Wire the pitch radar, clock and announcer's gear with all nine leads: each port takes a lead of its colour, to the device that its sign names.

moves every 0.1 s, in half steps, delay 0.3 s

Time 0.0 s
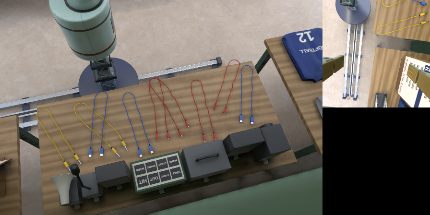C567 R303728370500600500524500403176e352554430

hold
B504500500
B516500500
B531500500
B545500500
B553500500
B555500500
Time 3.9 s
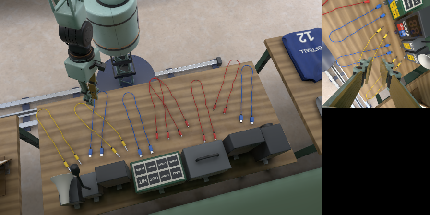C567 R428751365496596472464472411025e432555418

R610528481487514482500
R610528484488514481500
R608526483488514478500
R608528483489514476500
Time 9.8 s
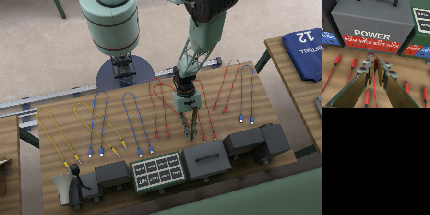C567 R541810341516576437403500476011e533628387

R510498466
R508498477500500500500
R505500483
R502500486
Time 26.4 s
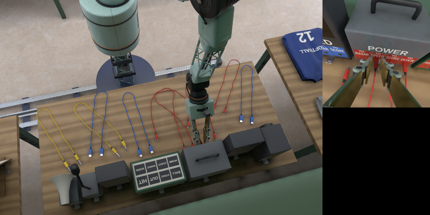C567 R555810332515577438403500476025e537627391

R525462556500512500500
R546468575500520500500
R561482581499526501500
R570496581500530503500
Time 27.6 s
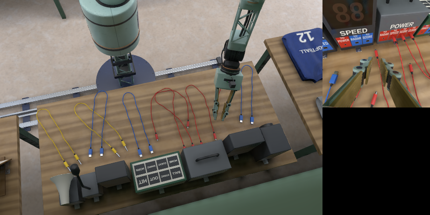C567 R580802367489576436401500517025e568622432

R530524536503510500500
R515518519
R505508507
hold
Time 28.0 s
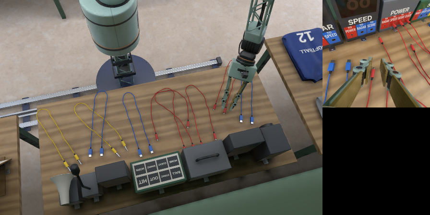C567 R592805381478576439406500534025e579628447

R500500500
hold
hold
hold
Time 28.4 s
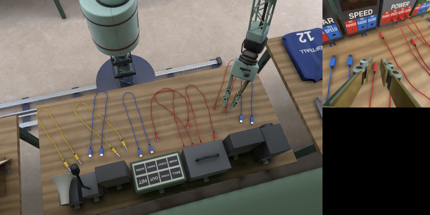C567 R594807384477577440406500535025e580630448

hold
R499500499
hold
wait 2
R500514500500502500500
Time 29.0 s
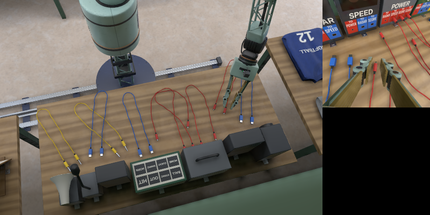C567 R594807384477577440406500535025e580630448

R500530500
R500544500500502500500
R500544500499502499500
R500536500
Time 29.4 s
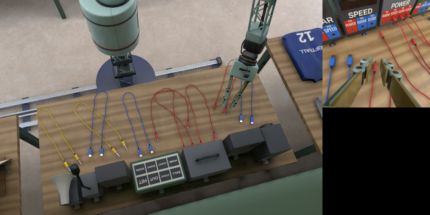C567 R594809384477577441407500536025e580630448

R500526500
R501512499
hold
R500502500
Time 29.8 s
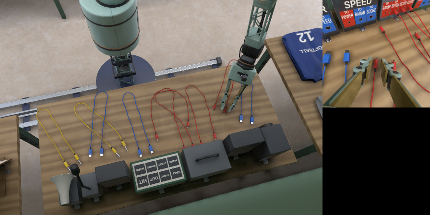C567 R594817384476577440407500537025e583639447

hold
hold
R500500500500500500475
hold
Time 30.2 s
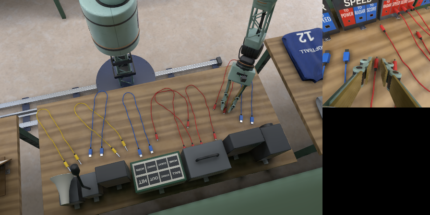C567 R594818384477577440407500537025e584640447

hold
hold
hold
hold
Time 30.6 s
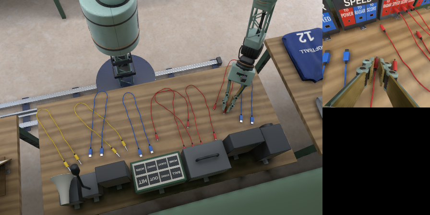C567 R594818384477577440407500537012e584640447

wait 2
R500482500
R503460497500498500500
R517434491501490501500
R533422482501480501500
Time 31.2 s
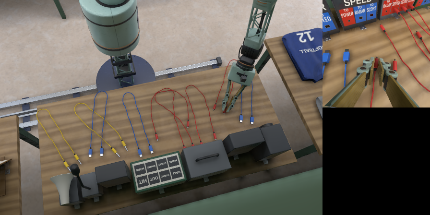C567 R594818384477577440407500537011e584640447

R554434471500472500500
R571456462500466500500
R580482457497462500500
R580496457499460499500
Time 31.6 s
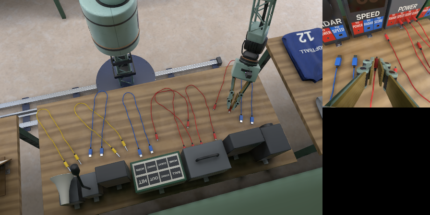C567 R599805381483577439404500527011e580629447

R580508457498460496500
R582518456498460496500
R576530459498464496500
R565538465498470496500
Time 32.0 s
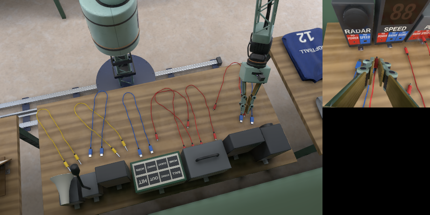C567 R615801372498577436400498502011e577626445

R544536473500480497500
R526528486500488497500
R511514494
R504506498500498497500
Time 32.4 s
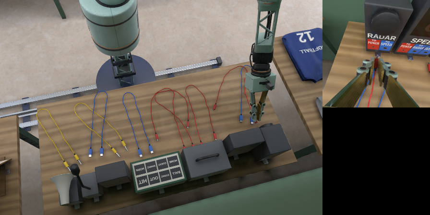C567 R629807364512577437402498480011e577633439

R500502500
hold
hold
hold
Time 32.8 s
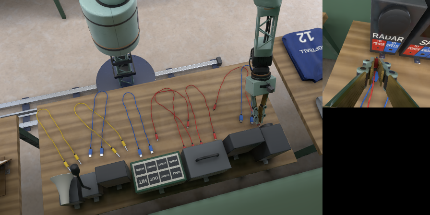C567 R632810363515577437403500476011e578636437

R505502480
R508502461
R510504457
R510498466
R508496477
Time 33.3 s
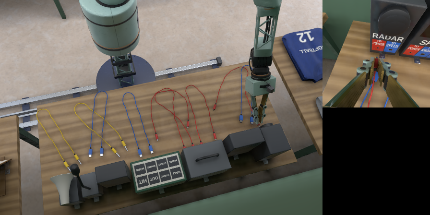C567 R632810362515576437403500476011e578637436

R506500481
R504500484
R504500484
R504500484
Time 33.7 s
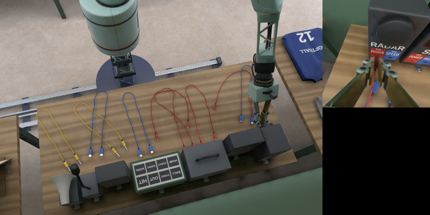C567 R634810354515577438403500477011e576639432

R506500481
R506500479
R506500479
R506500479
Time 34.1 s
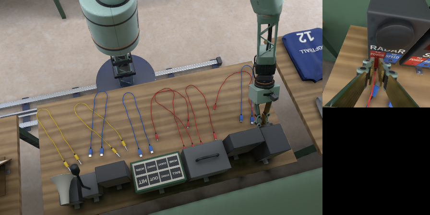C567 R634810352515577438403500476011e576639430

R506500481
R504500493
R501500501494500497500
R500500503
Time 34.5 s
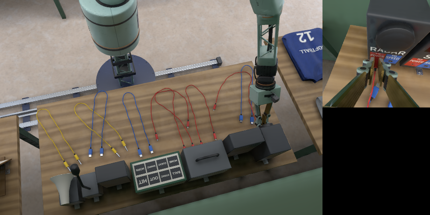C567 R635810351514578440403500476011e575639429

hold
hold
R499500499499500499518
hold
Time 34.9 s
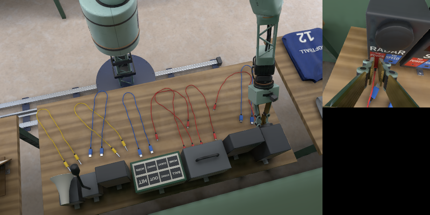C567 R634810352516576438403501476011e575639430

hold
hold
hold
hold
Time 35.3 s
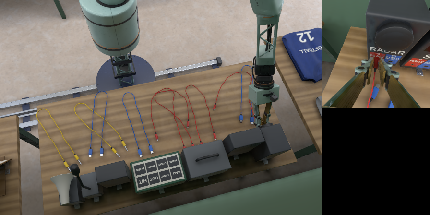C567 R634810351516577438403500476024e575639430

R497494506
R495480514
R483466530500508500500
R467458545500520500500
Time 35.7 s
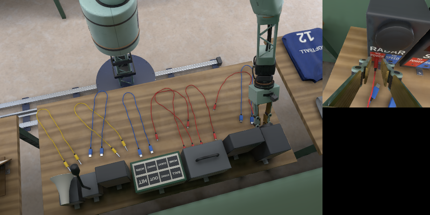C567 R634810352515577438403500476029e576640430

R450468554500532503500
R443484556500536503500
R440506553500538503500
R443520551500536503500
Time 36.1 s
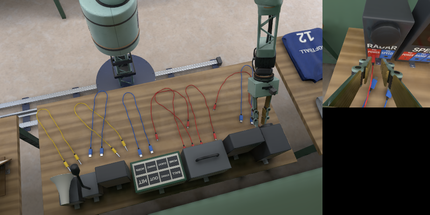C567 R630803359511576436401501484029e575633435

R452526543500530503500
R467526530500520503500
R481518515
R492508506500504503500
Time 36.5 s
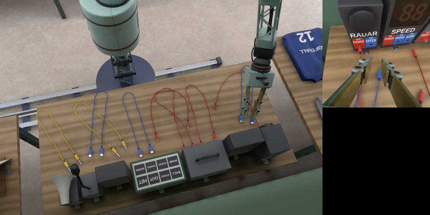C567 R618804370496577436400502509029e578631443

hold
R500500500
hold
R500508500
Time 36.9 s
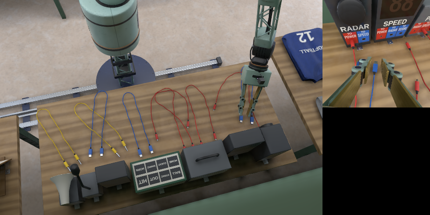C567 R615807373491576436401501515029e580634445

R500524500
R500538500
R500546500
R500542500
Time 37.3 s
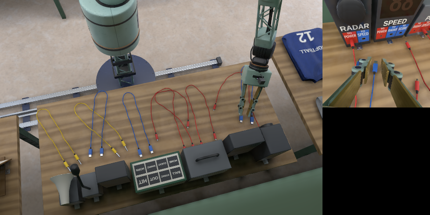C567 R615808373490576436401500515029e581634445

R500530500
R500518500
R500508500
hold
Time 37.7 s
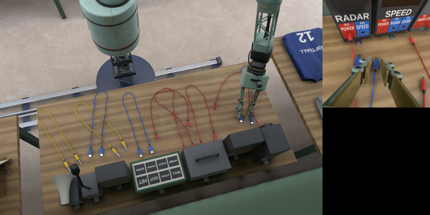C567 R615817373490576436401500515029e583642444

R500500500
hold
R500500500500500500471
hold
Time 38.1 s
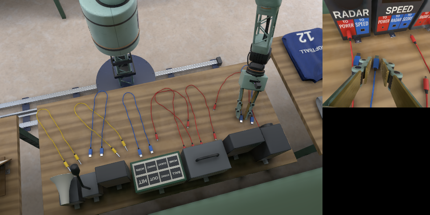C567 R615819373490576436401500515029e584644444

hold
hold
hold
hold
hold
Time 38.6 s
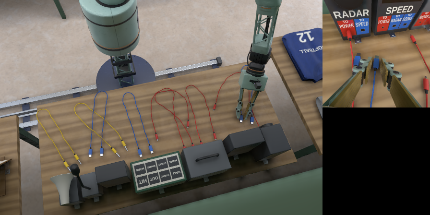C567 R615819373490576436401500515020e584644444

hold
R500484500
R499466499500498500500
R490440493501492501500
R480428484501486501500
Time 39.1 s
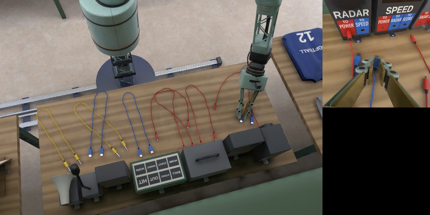C567 R615819373490576436401500515015e584644444

R459436468501478501500
R440458456500472500500
R431486448500470500500
R433506449500472500500
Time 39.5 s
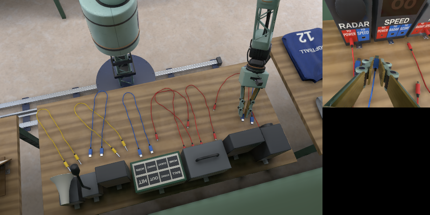C567 R613808371494576436400500509015e579633443

R443520450500476500500
R453532454500480500500
R466534463500484500500
R479528475500490500500
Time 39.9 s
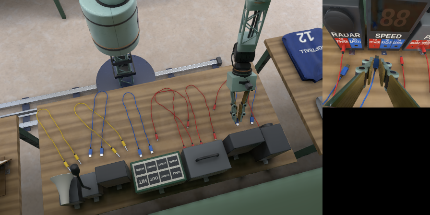C567 R600803361508576436401500488015e568624430

R490518488
hold
hold
hold
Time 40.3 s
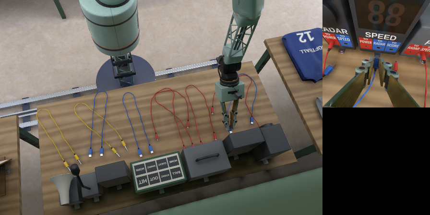C567 R592809354515577438403500477015e563628418

R505500480
R508500464
R510502460
R509498470
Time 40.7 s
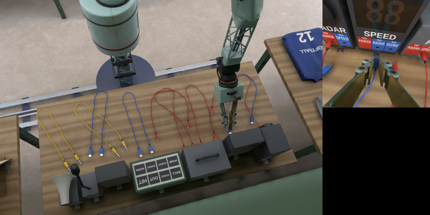C567 R592810353515577438403500477015e563629417

R506498479
R504500484
R504500484
R504500484
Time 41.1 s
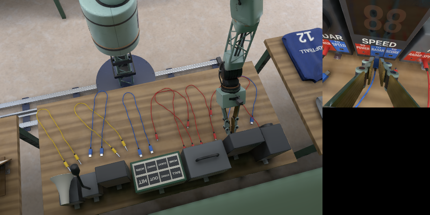C567 R593810346515577438403500477015e561630414

R505500480
R506500479
R507500474
R507500471
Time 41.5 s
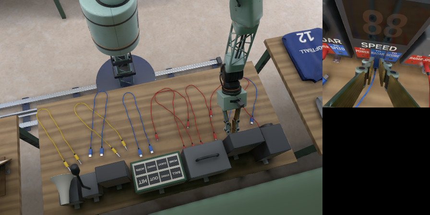C567 R594810343515577438403500477015e560630413

hold
R506500479
hold
R508500480
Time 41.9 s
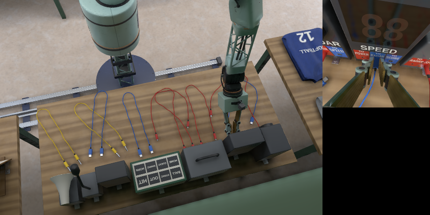C567 R594810342514578440403500477016e559630411

R505500488
R503500494
R501500496
hold
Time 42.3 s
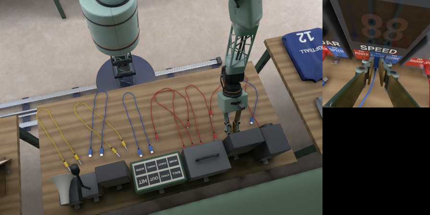C567 R594810342515578439403500476015e559630411

hold
R500500497497500500500
R499500501
hold
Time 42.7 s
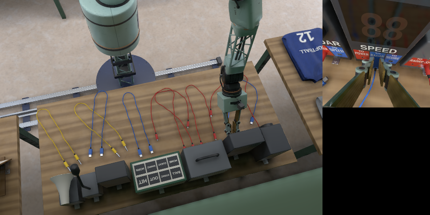C567 R594810342515577438403500476015e559630412

hold
R499498501
R499498501500500500513
R500498500
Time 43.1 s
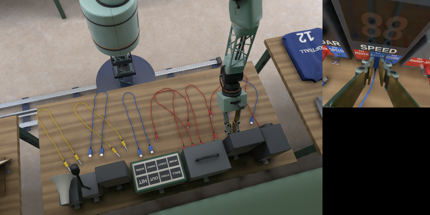C567 R594810342516577438403500476015e559631412

hold
hold
R499494504
R493482513
R475472521500502500500
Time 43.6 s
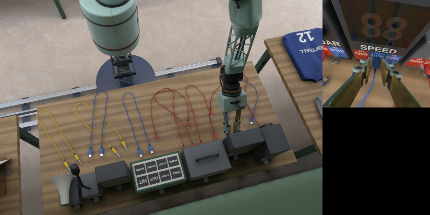C567 R594810342516577438403500476029e559631412

R446470521500506500500
R426482513500510500500
R422500507500510500500
R436514504500508503500
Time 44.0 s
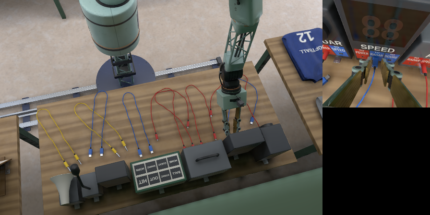C567 R592807344515577438403500476029e559627413

R456516503500506503500
R476512502
hold
hold
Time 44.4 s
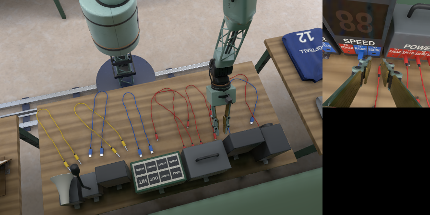C567 R578806346512576437402501482029e555624411

hold
hold
R500516500500500500496
R500532500
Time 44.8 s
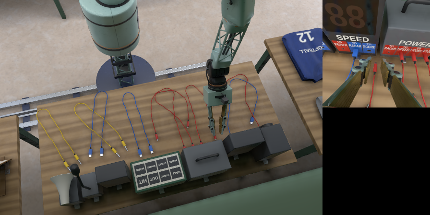C567 R575807347511577437401500483029e554625410

R500544500
R500544500500502500500
R499536501
R499526501500500500500
